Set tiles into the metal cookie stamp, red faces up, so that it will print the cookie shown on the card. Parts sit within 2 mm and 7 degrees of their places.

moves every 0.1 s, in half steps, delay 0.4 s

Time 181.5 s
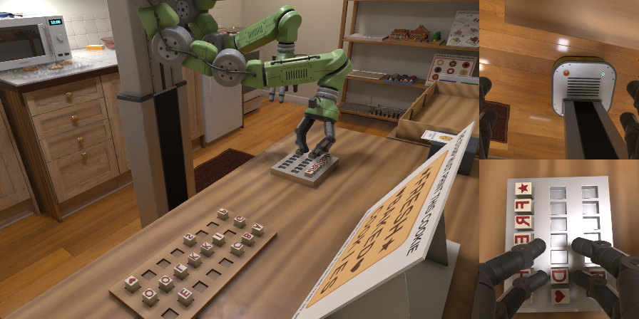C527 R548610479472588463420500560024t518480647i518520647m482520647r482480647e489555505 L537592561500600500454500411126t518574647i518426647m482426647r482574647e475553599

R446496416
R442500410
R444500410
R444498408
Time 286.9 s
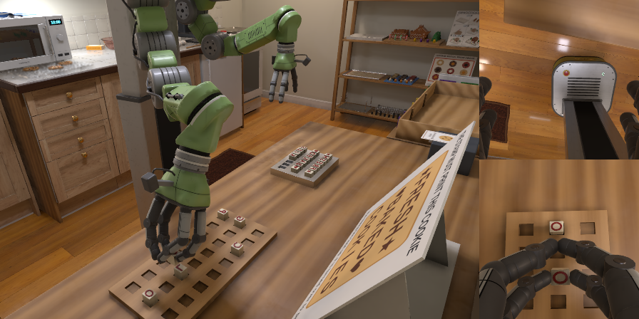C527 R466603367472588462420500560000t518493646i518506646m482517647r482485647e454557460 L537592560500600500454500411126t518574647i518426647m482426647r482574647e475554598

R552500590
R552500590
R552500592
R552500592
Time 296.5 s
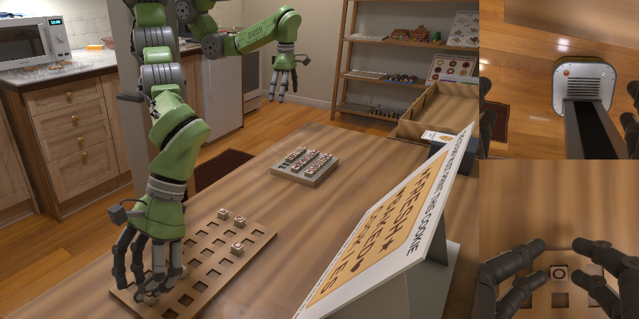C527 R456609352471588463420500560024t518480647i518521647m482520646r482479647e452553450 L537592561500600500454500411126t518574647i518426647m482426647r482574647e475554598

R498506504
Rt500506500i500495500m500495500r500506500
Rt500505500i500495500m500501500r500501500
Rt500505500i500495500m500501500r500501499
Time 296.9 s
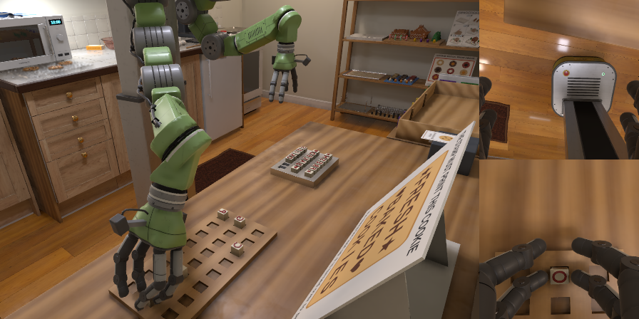C527 R456613352471588463420500560022t518481647i518519647m482519646r482481647e452553450 L537592560500600500454500411126t518574647i518426647m482426647r482574647e475554598

Rt500505500i500495500
Rt500505500i500495500
R500498502t500505500i500495500
Ri500495500
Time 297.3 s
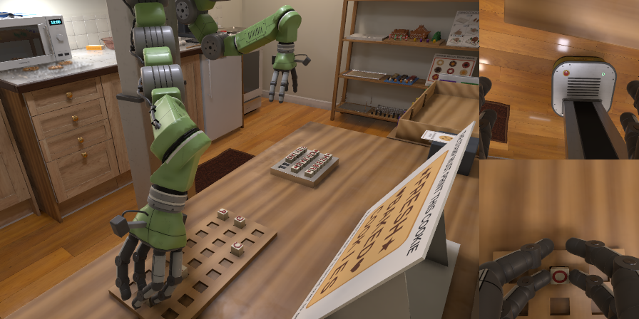C527 R456613352471588463420500560009t518489647i518514647m482518647r482484648e452554450 L537592561500600500454500411126t518574647i518426647m482426647r482574647e475554598

Rt500501499i500498499m500497499r500502499
Rt500504498i500494497m500492498r500507498
Ri500495497m500493498r500506498
R500492502t500503498i500496498m500494498
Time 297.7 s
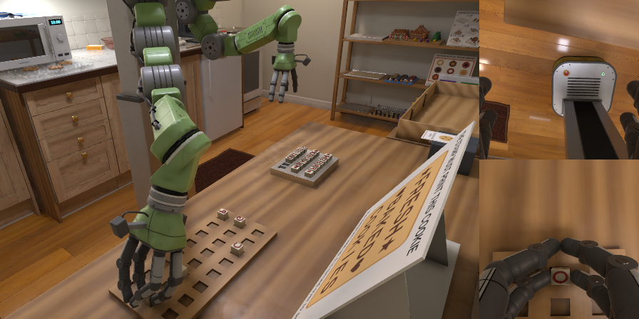C527 R456614352471588463420500560000t518494647i518509647m482518647r482484647e452554450 L537592560500600500454500411126t518574647i518426647m482426647r482574647e475554598

R500488502
R498482502
R498476504t500503499
R498474504
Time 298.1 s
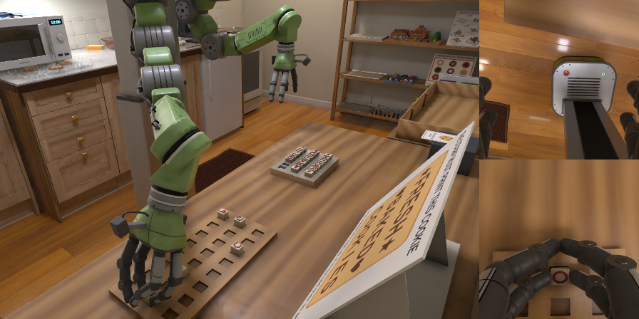C527 R456614352471588463420500560000t518495647i518508646m482517647r482484646e452554450 L537592560500600500454500411126t518574647i518426647m482426647r482574647e475554598

R500476502
R500484502
hold
hold
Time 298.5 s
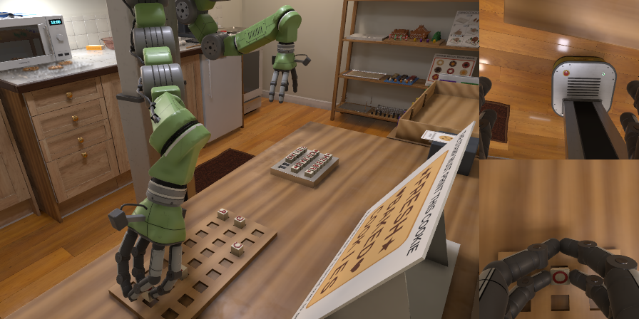C527 R456610352472588463420500560000t518495646i518507646m482517647r482484646e452553450 L537592560500600500454500411126t518574647i518426647m482426647r482574647e475554598

hold
R502488508
R506480516
R516478532
R526482550
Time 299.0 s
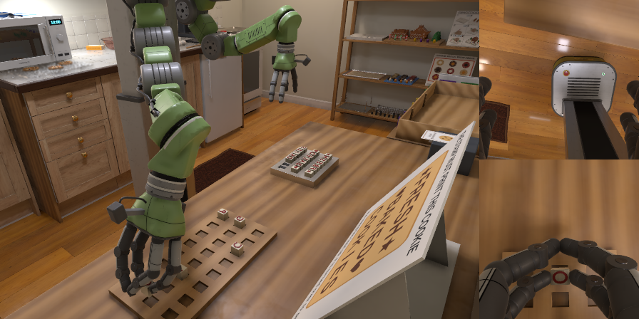C527 R456607352471588463420500560000t518495646i518508646m482517647r482484646e452552450 L537592560500600500454500411126t518574647i518426647m482426647r482574647e475554598

R540488570t500502498i500497498
R550494586
R552496592t500502499
R552498594i500497499
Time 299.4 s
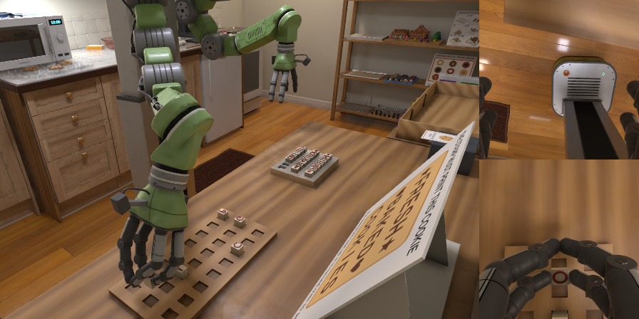C527 R458604355472588462420500560000t518495646i518508646m482517647r482484646e452554453 L537592560500600500454500411126t518574647i518426647m482426647r482574647e475554598

R554500594
R554500592
R554500592
R554500594
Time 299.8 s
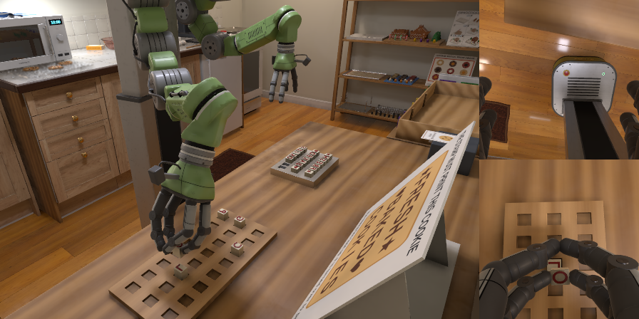C527 R468603372472588462420500560000t518495646i518508646m482517647r482484646e454560465 L537592561500600500454500411126t518574647i518426647m482426647r482574647e475554598

R554500594
R554500594
R554500594
R554500594
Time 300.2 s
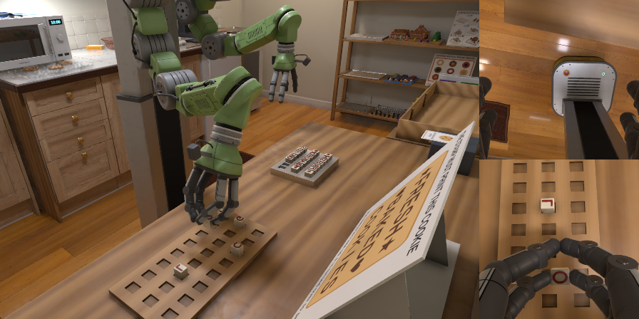C527 R480603392472588462420500560000t518495646i518508646m482517647r482484646e455563478 L537592561500600500453500411126t518574647i518426647m482426647r482574647e475554598

R554500592i500496499
R554500592
R554500594
R554502594
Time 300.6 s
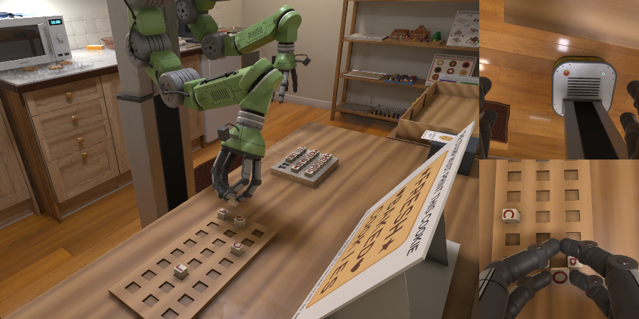C527 R492603412472588462420500560000t518495646i518508646m482517647r482484646e456565488 L537592561500600500454500411126t518574647i518426647m482426647r482574647e475554598

R554500594t500503499
R554500592
R554500592
R552500590
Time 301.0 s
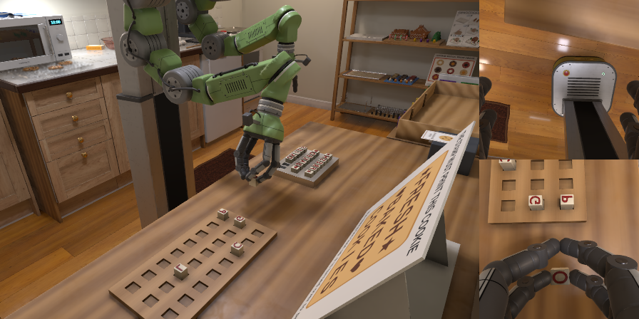C527 R504603431472588462420500560000t518495646i518508646m482517647r482484646e457564494 L537592561500600500454500411126t518574647i518426647m482426647r482574647e475554598

R548504584
R542508572
R528512554
R518512536
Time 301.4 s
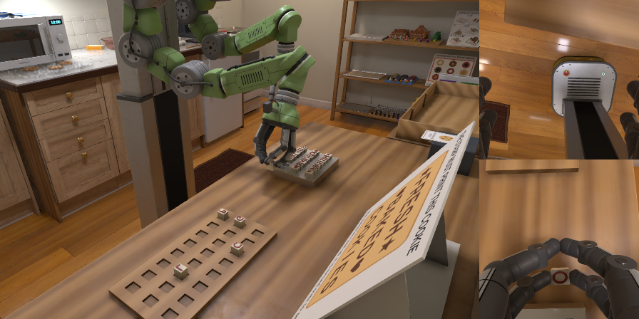C527 R517603451471588462420500560000t518495646i518508646m482517647r482484646e462561498 L537592561500600500454500411126t518574647i518426647m482426647r482574647e475554598

R508506518
hold
hold
hold
